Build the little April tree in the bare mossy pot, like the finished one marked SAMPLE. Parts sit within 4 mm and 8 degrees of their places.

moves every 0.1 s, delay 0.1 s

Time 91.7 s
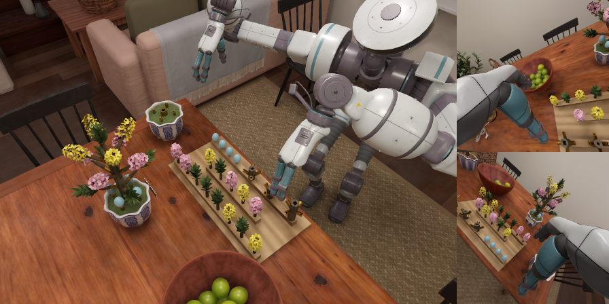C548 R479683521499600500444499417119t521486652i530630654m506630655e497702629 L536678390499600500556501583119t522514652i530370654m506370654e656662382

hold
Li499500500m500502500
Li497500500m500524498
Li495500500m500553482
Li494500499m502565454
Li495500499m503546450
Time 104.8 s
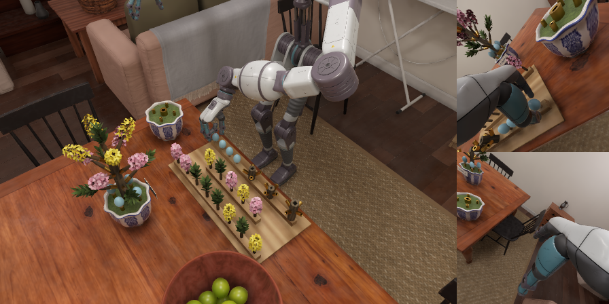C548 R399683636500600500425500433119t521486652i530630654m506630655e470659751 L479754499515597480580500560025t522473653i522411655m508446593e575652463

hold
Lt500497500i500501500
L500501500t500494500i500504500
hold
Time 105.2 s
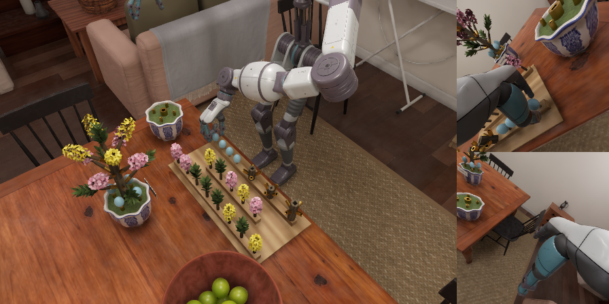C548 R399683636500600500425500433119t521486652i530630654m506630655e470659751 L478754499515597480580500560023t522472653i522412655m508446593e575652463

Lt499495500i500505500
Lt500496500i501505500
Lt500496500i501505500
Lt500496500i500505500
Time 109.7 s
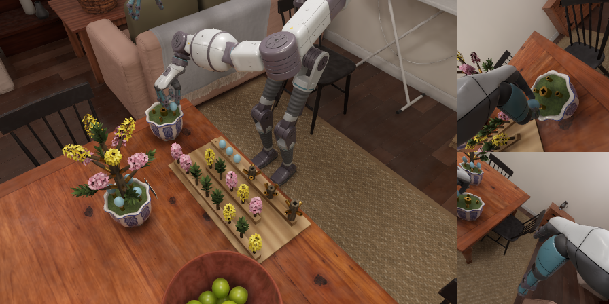C548 R399683636500600500425500433119t521486652i530630654m506630655e470659751 L434727520515597479580501560011t521464653i523419654m509446583e534642478

hold
Lt500498500i500503500
Lt500499500i500501500
Lt500501500i500499500
L500502499
Lt500501500i500499500
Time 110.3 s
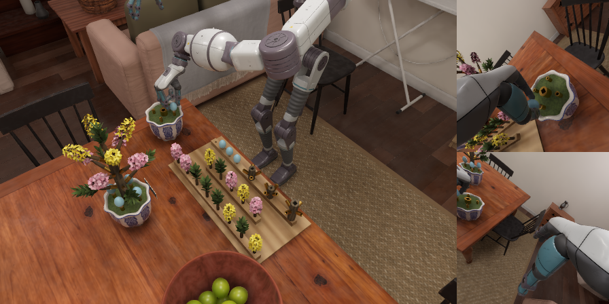C548 R399683636500600500425500433119t521486652i530630654m506630655e470659751 L434727520515597479580501560013t521465653i523418655m509446583e534643478

Lt500501500i500499500
Lt500503500i499497500
Lt500503500
Li500498500m500500501
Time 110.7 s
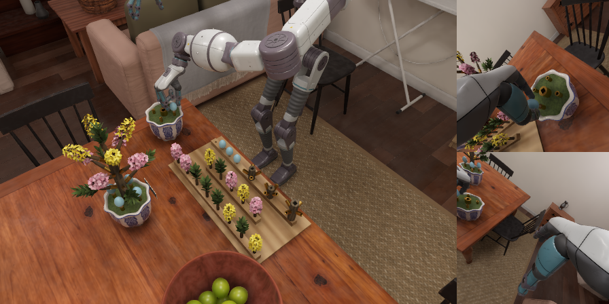C548 R399683636500600500425500433119t521486652i530630654m506630655e470659751 L434728520515597479580501560016t521467653i523416655m509446583e534643478

Lt500502500i500499500m500500503
Li500499500
Lm500500503
L500498500t501502500i500499500m500500503
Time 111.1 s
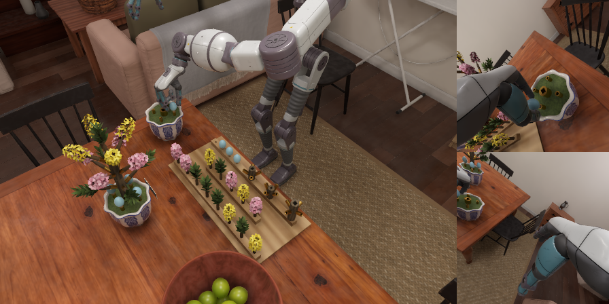C548 R399683636500600500425500433119t521486652i530630654m506630655e470659751 L434728520515597479580501560019t521469653i523414655m509446586e534643478

L500487500t500504500i499497500
L503477498m500500503
L516478490t500502500m500500503
L531487482m500500503e528488480
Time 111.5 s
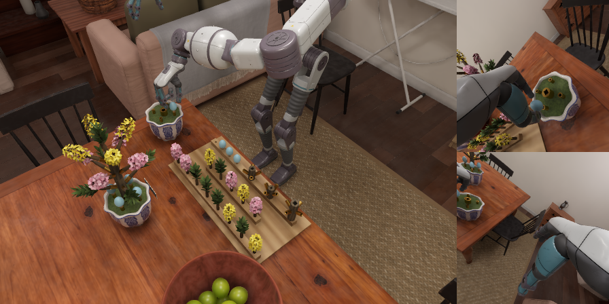C548 R399683636500600500425499433119t521486652i530630654m506630655e470659751 L435721519515597479580501560024t521473653i522411655m509446590e538639476

L540498475m500500503e537491476
L542505473e541497477
L543513473e543503479
L541516474e543503482
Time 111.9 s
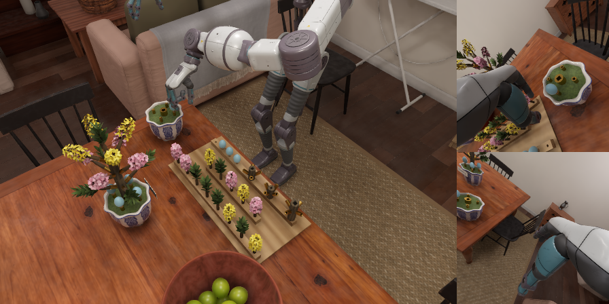C548 R399683635500600500425499433119t521486652i530630654m506630655e470659751 L452721509514597479580501560024t521473653i522411655m509446593e555637466

L541518476e542504484
L540519476e543504486
L540522476e543506488
L538521475e542505490
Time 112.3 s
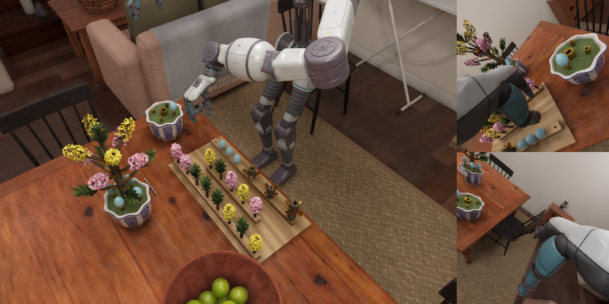C548 R399683636500600500425499433119t521486652i530630654m506630655e470659751 L469729499515597479580501560024t521473653i522411655m509446593e573639460

L536526478e538507493
L531526481e533508495
L521522487e522507498
L513520493e512508499
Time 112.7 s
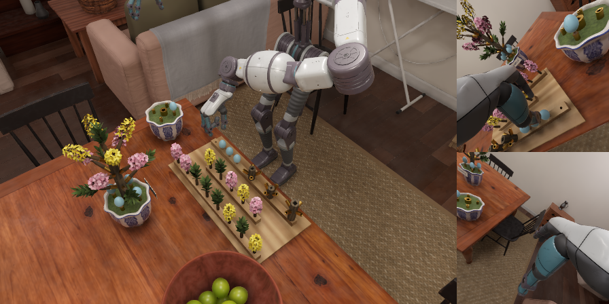C548 R399683635499600500425499433119t521486652i530630654m506630655e470659751 L484739490515597479580501560024t521473653i522411655m509446593e587643458

L505511496
hold
hold
hold
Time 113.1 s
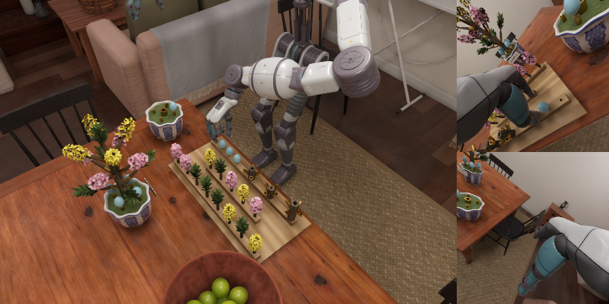C548 R399683636500600500425499433119t521486652i530630654m506630655e470659751 L486743489515597479580501560024t521473653i522411655m509446593e588644458

L500512501501500500500
L500524501502500500500
L501527501e497513503
L500520500e496509503
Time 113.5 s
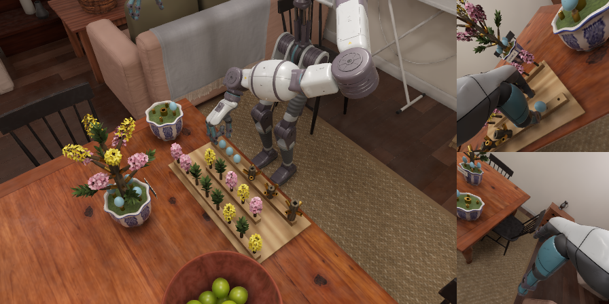C548 R399683636500600500425500433119t521486652i530630654m506630655e470659751 L486750489515597481580499560024t521473653i522411655m509446593e587648459

L500512501
hold
L500500500
Lt500499500i500503500
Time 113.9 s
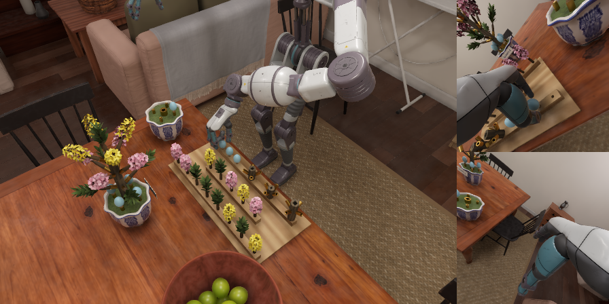C548 R399683636500600500425500433119t521486652i530630654m506630655e470659751 L486754489515597481580500560024t521473653i522411655m509446593e587649460

Lt500496500i501506500
Li501506500
Lt500496500i501506500
Lt500497500i500506500
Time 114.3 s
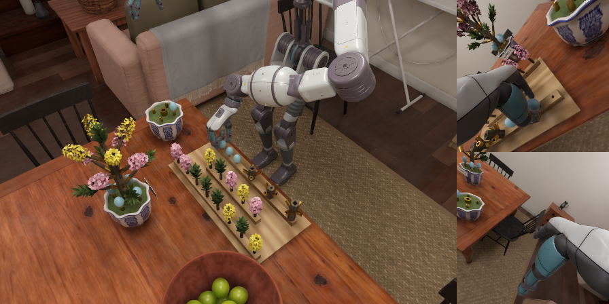C548 R399683636500600500425500433119t521486652i530630654m506630655e470659751 L486754489515597481580500560018t521470653i523416655m509446593e587649460

Lt500497500i500505500
Lt500497500i501506500
Lt500499500i500503499
Lt501496499i501505498m500500497
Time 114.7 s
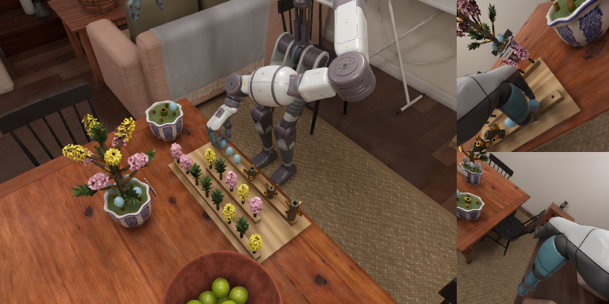C548 R399683636500600500425500433119t521486652i530630654m506630655e470659751 L486754489515597481580500560014t521468653i523421656m509446593e587649460

Lm500501496
Lt501494499i501505499m500501496
Lm500500496
Lt500495499m500500496
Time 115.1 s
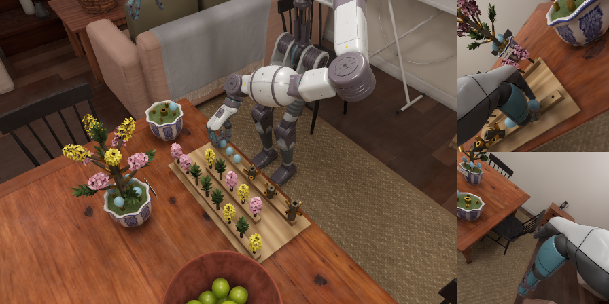C548 R399683636500600500425500433119t521486652i530630654m506630655e470659751 L486754489515597481580500560013t522468653i524421655m509447589e587649460

Lm500500496
hold
Lm500499498
L498500498503500497500
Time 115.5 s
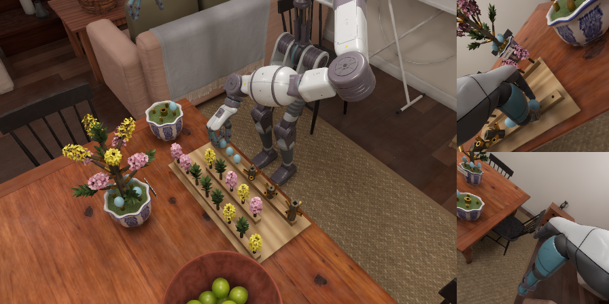C548 R399683636500600500425500433119t521486652i530630654m506630655e470659751 L486754489515597481580500560013t521467653i524421655m509446584e587649460

L496497497505500493500
L496486498
L496474501e497484497
L488466504500498499500e490482498
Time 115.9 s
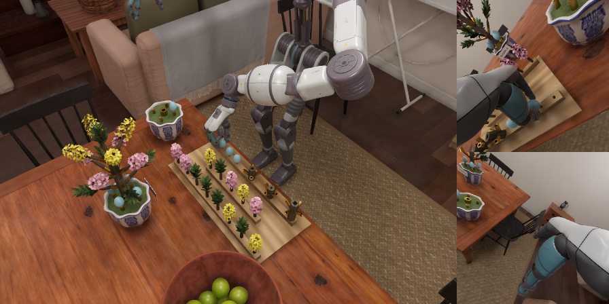C548 R399683635500600500425500433119t521486652i530630654m506630655e470659751 L485750489521597485579492560014t521467653i524421655m509446584e585645459

L477464508500496499500e478484501
L464466512500496500500e466488505
L457471514500495500500e458491508
L453473515500494499500e453493512
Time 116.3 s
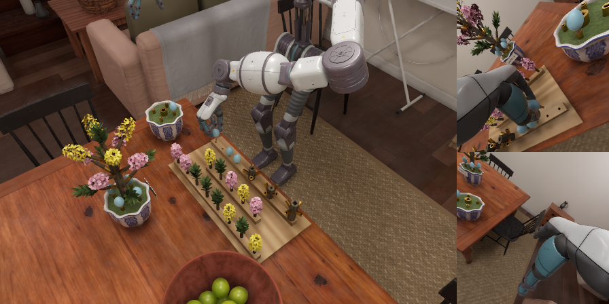C548 R399683636500600500425500433119t521486652i530630654m506630655e470659751 L474736492522597486576492564014t521468653i524422655m509446584e573640460

L452475515500494499500e452493515
L452477516500494500500e452494517
L452479516499494501500e453496519
L450481517499494501500e453497522
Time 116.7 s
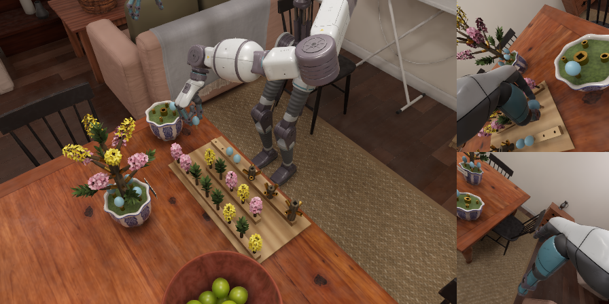C548 R399683636500600500425500433119t521486652i530630654m506630655e470659751 L453725499523597489570491571014t521468653i524422655m509446584e552637467

L449483517500495500500e454496525
L450486516500495500500e455497527
L452489516499495500500e458499528
L460494514499496501500e465502526
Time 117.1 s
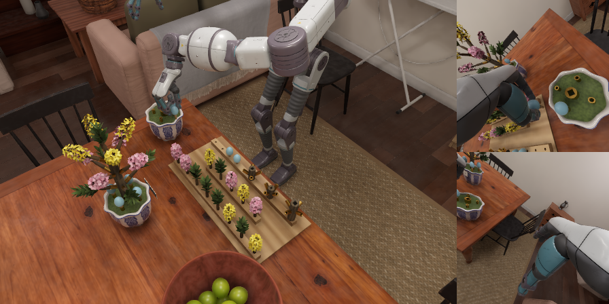C548 R399683636500600500425500433119t521486652i530630654m506630655e470659751 L432719505525596491564491576014t521468653i524422655m509446584e532636478

L469499510e475503521
L482504505500499501500e485504513
L492507503500499501500
L498506500
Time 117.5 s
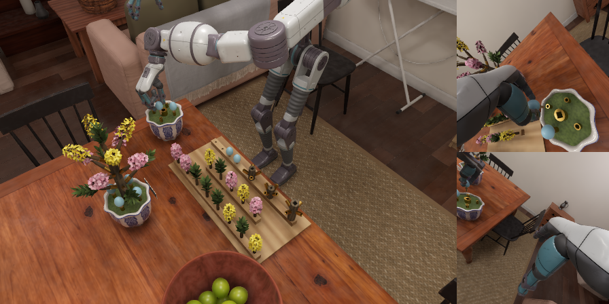C548 R399683636500600500425500433119t521486652i530630654m506630655e470659751 L421719509525596492561491579014t521468653i524422655m509446584e524638485

hold
hold
Lt501495499i500505499
hold
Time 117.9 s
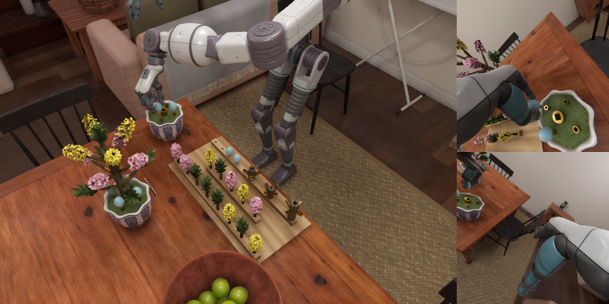C548 R399683636500600500425500433119t521486652i530630654m506630655e470659751 L420720509524597491561492579014t521468653i524422655m509446584e525638485

hold
L501504501499500500500
L501507501
L500508501499500501500
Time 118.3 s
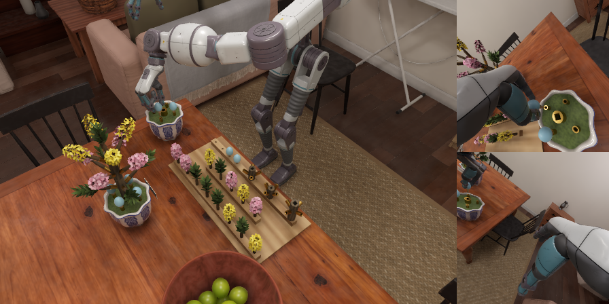C548 R399683636500600500425500433119t521486652i530630654m506630655e470659751 L420721509524597491561492579014t522467653i523421655m509446584e524639485

L499506500
L500505500
L500505500
L500507499
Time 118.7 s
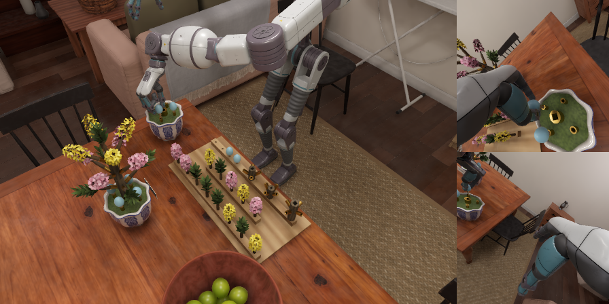C548 R399683636500600500425500433119t521486652i530630654m506630655e470659751 L420723509523597490561493579014t522467653i523421655m509446584e524640486

L500509500
L500509500
L500507500
L500504500
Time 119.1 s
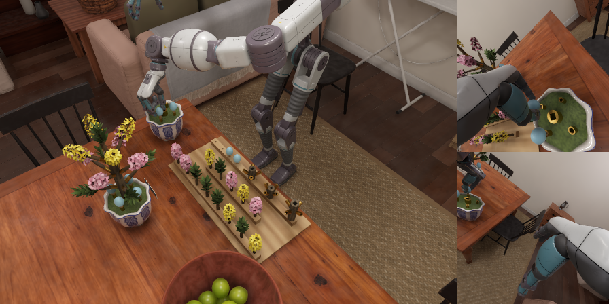C548 R399683636500600500425500433119t521486652i530630654m506630655e470659751 L420727509523597490561493579014t522467653i523421655m509446584e524643486

hold
L500500500
hold
Lt501496499i501504499
Lt500499500i500501500
Lt500501500i500499500
hold
Lt500501500i500499500
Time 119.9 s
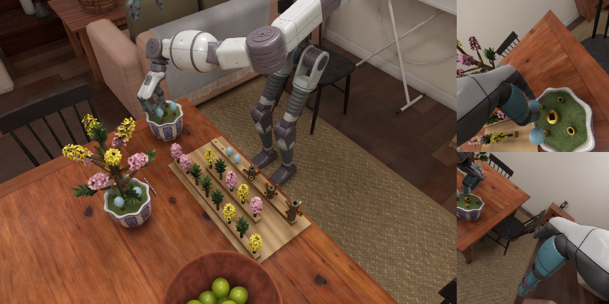C548 R399683636500600500425500433119t521486652i530630654m506630655e470659751 L420728509523597490561493579016t521469653i523420655m509446584e524643486

Lt500501500i500499500
Lt500503500i499497500
Lt500505500i499494500m500500503
Lt500503500i499494500
Lt500501500
L500498500t500499500m500500503
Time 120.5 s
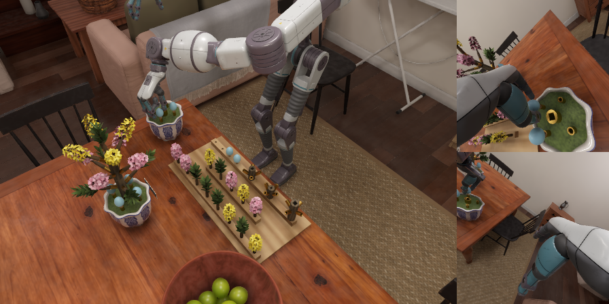C548 R399683636500600500425500433119t521486652i530630654m506630655e470659751 L420728509523597490561493579023t521473653i522414655m509446586e524643486

L501487500t500501500i500497499e500489498
L505476498t500501500m500500503
L520476491i500498500m500500503
L538487484
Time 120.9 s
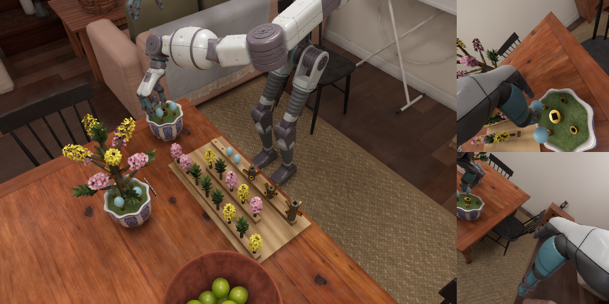C548 R399683636500600500425499433119t521486652i530630654m506630655e470659751 L422721508523597490561494579025t521473653i522411654m509446590e528638483

L548498479499500500500m500500503e538494470
L550504478e540495472
L550509478499500500500e542499474
L549511478e544501476
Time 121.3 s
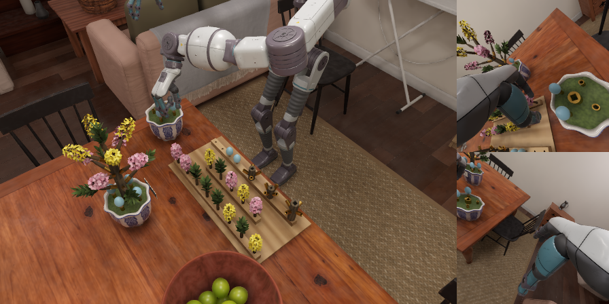C548 R399683635500600500425499433119t521486652i530630654m506630655e470659751 L442720500522597488561495579025t521473653i522410655m509446593e545636470

L549514480499500500500e543502479
L548514479e544503482
L548516479499500500500e544504484
L548517479e544504486
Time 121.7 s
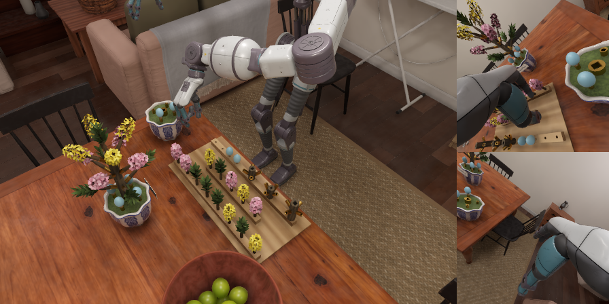C548 R399683636500600500425499433119t521486652i530630654m506630655e470659751 L462726492521597487562497579025t521473653i522410655m509446593e565637463

L548520480499499500500e544505488
L546519480e544504490
L543522482499500500500e541505492
L539524484499500500500e537507495
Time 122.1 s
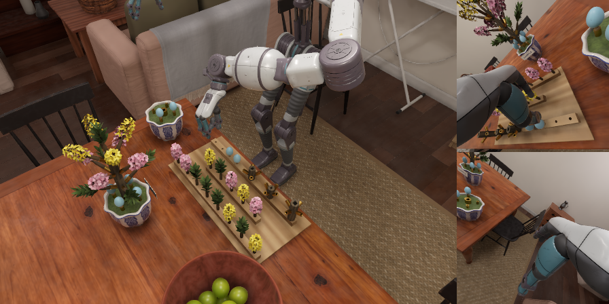C548 R399683636500600500425499433119t521486652i530630654m506630655e470659751 L482734483520597485561499579025t521473653i522410655m509446593e583639458

L529522488e526508497
L517517492e515506499
L508512497
L501503499
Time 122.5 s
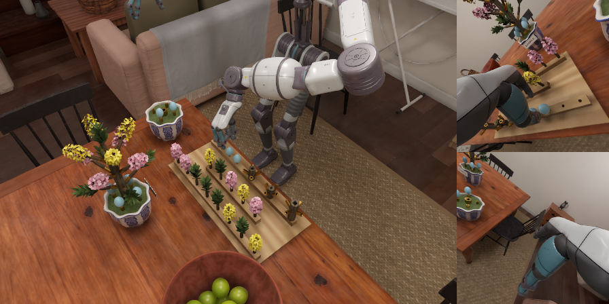C548 R399683636500600500425500433119t521486652i530630654m506630655e470659751 L494743479520597485561500579025t521473653i522410655m509446593e591642458

hold
hold
L500512499500500501500
L499525499
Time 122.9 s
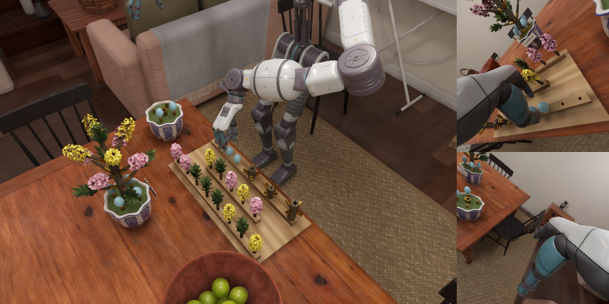C548 R399683636500600500425500433119t521486652i530630654m506630655e470659751 L493743479520597484561500579025t521473653i522410655m509446593e591643458

L500529500501500501500e496514503
L499521500e496509502
L500511499e498504502
L501505501
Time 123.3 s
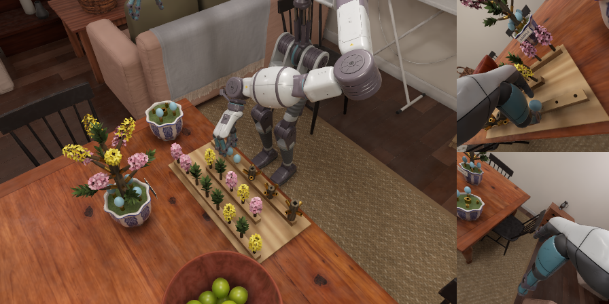C548 R399683635500600500425500433119t521486652i530630654m506630655e470659751 L493753479519597485561500579025t521473653i522410655m509446593e590648459

hold
Lt500499500i500502500
Lt500496500i500506500
hold
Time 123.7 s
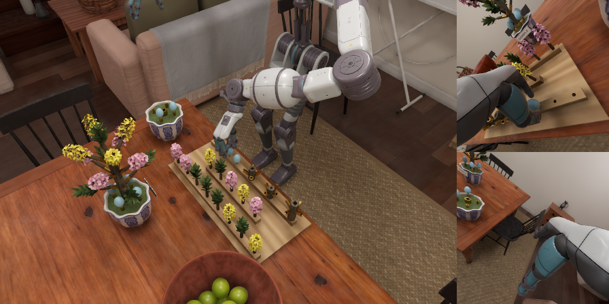C548 R399683636500600500425500433119t521486652i530630654m506630655e470659751 L493754479519597485561500579024t521473653i522411655m509446593e590648459

Lt500496500i501506500
Lt500497500i501506500
Lt500497500i501506500
Lt500497500i501506500
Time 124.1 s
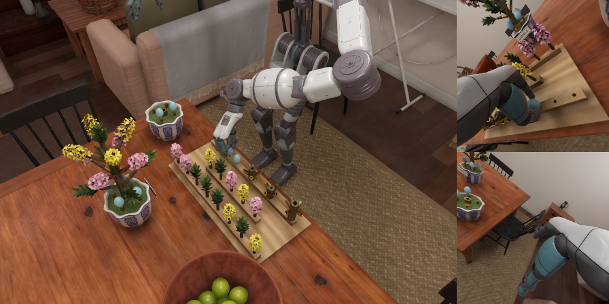C548 R399683636500600500425500433119t521486652i530630654m506630655e470659751 L493754479519597485561500579015t521468653i523419655m509446593e590648459

Lt499500500i500502500
Lt500497499i500504498m500500498
Lt500496499i500504498m500501496
Lt501494499i501505499
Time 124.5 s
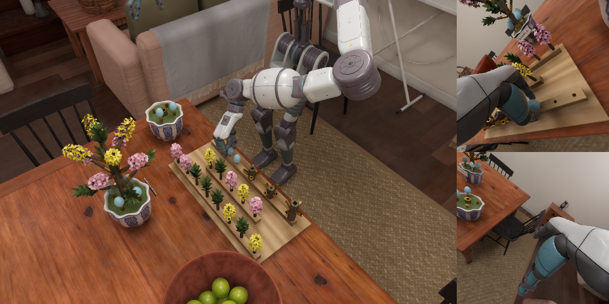C548 R399683636500600500425500433119t521486652i530630654m506630655e470659751 L493754479519597485561500579014t521468653i523421655m509446592e590648459

Lm500500496
Lm500500496
Lm500500496
Li500506499m500500497
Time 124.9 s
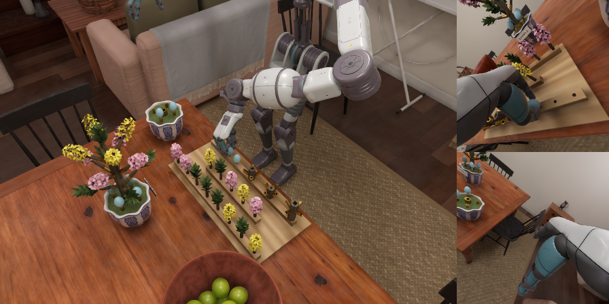C548 R399683636500600500425500433119t521486652i530630654m506630655e470659751 L493754479519597485561500579013t521467653i524421655m509446586e590648459

L500498500
L500488500m500499498
L499476502
L493468510
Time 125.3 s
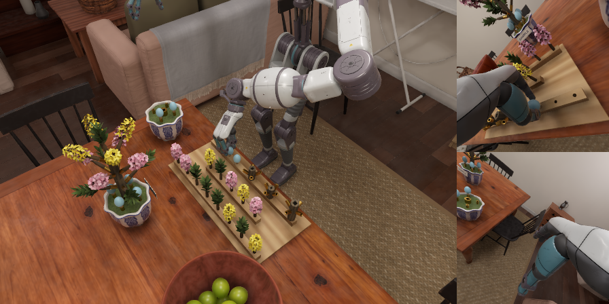C548 R399683635500600500425500433119t521486652i530630654m506630655e470659751 L493750479519597485561500579013t521467653i523422655m509446583e591646459

L485467520e483487500
L476469530e468489502
L470473536499500499500e458494506
L467478539e453499509
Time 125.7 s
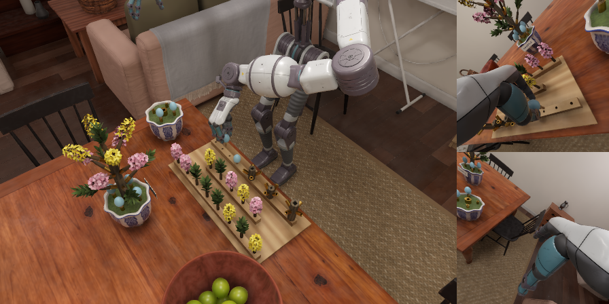C548 R399683636500600500425500433119t521486652i530630654m506630655e470659751 L486737488518597485561500579014t521467653i523422655m509445583e580642459

L465478539500500499500e452498512
L466481539e451499515
L465481539500501499500e451498517
L464483539e451499520
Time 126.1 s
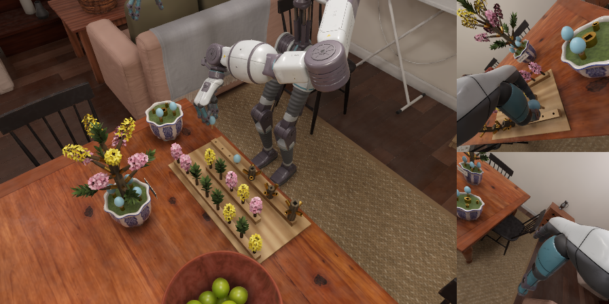C548 R399683635500600500425500433119t521486652i530630654m506630655e470659751 L471728505520597485561500579014t521467653i523422655m509445583e559641465

L462484538500500499500e452500523
L461485537e453500525
L460487537e454500527
L459488535e455500529
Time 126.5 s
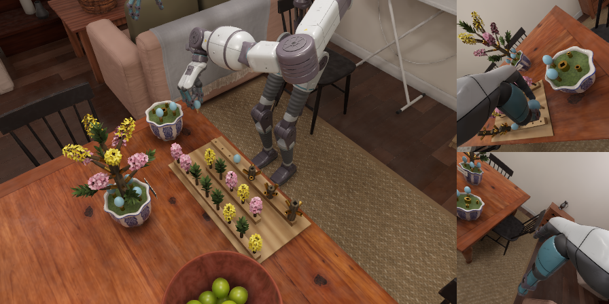C548 R399683636500600500425500433119t521486652i530630654m506630655e470659751 L455722521521597485561499579014t521467653i523422655m509445583e539641475

L457488533e457498531
L455493528e460499532
L453496521500501500500
L460501509
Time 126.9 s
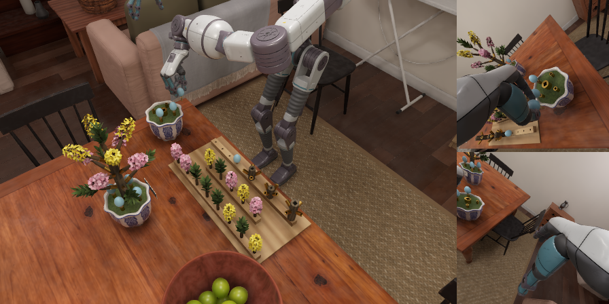C548 R399683636500600500425500433119t521486652i530630654m506630655e470659751 L436718533522596485561498579014t521467653i523422655m509445583e522641488

L470504499
L482505493500500501500
L491504492
L497503495
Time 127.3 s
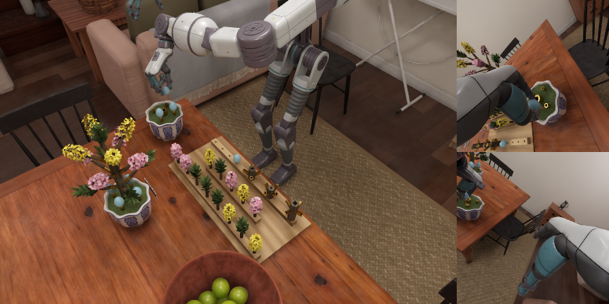C548 R399683636500600500425500433119t521486652i530630654m506630655e470659751 L424719533522596485561498579014t521467653i523422655m509445583e517642492

hold
hold
hold
L499504499500500501500
